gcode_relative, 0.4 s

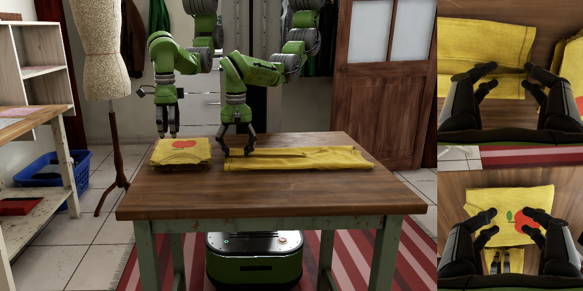R 433 -291 876, 0 0 -100, -100 0 0, 42, tips 18 -29 146, 18 29 147, -18 29 147, -18 -29 146. L 465 -82 818, 0 0 -100, 0 -100 0, 44, tips 18 31 146, 18 -30 146, -18 -31 147, -18 30 146. Base. Camera 1450 -105 1182, -94 -3 -33, -2 100 -3

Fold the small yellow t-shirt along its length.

T1 G91 G1 X0.0 Y0.0 Z0.0 A0.0 B0.0 C0.0 S41.9
T2 G91 G1 X-0.2 Y3.5 Z-15.4 A0.0 B0.0 C0.0 S44.7
